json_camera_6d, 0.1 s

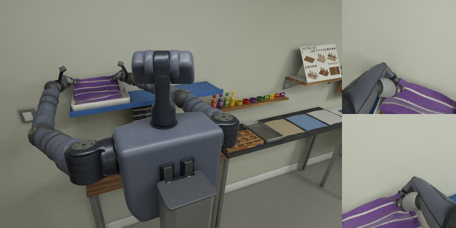R -358 -221 1295, -86 26 43, 16 -67 72, 0, tips 14 41 125, 16 53 126, 6 45 62, -10 43 56, -22 42 51. L -552 -187 1230, 48 2 88, 75 52 -42, 0, tips 15 -40 125, 16 -52 126, 7 -45 63, -10 -43 56, -22 -42 51. Base. Camera 1816, -1 -89 -45
{"right": {"position": [-0.358, -0.221, 1.295], "rotation": [-0.481, -0.691, -0.540, 0.159, -0.674, 0.722], "gripper": 0.000, "thumb": [0.014, 0.041, 0.125], "index": [0.016, 0.053, 0.126], "middle": [0.006, 0.045, 0.062], "ring": [-0.010, 0.043, 0.056], "little": [-0.022, 0.042, 0.051]}, "left": {"position": [-0.552, -0.187, 1.230], "rotation": [0.460, -0.857, -0.233, 0.747, 0.515, -0.420], "gripper": 0.000, "thumb": [0.015, -0.040, 0.125], "index": [0.016, -0.052, 0.126], "middle": [0.007, -0.045, 0.063], "ring": [-0.010, -0.043, 0.056], "little": [-0.022, -0.042, 0.051]}, "base": [0.000, 0.000, 0.000]}

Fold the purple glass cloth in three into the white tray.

{"right": {"position": [-0.357, -0.219, 1.292], "rotation": [-0.488, -0.690, -0.535, 0.157, -0.672, 0.724], "gripper": 0.001, "thumb": [0.016, 0.052, 0.121], "index": [0.018, 0.042, 0.122], "middle": [0.006, 0.045, 0.062], "ring": [-0.011, 0.044, 0.055], "little": [-0.022, 0.042, 0.050]}, "left": {"position": [-0.551, -0.187, 1.227], "rotation": [0.456, -0.861, -0.224, 0.748, 0.508, -0.427], "gripper": 0.000, "thumb": [0.015, -0.052, 0.122], "index": [0.018, -0.041, 0.122], "middle": [0.007, -0.045, 0.063], "ring": [-0.010, -0.042, 0.056], "little": [-0.022, -0.042, 0.051]}, "base": [0.000, 0.000, -0.001]}
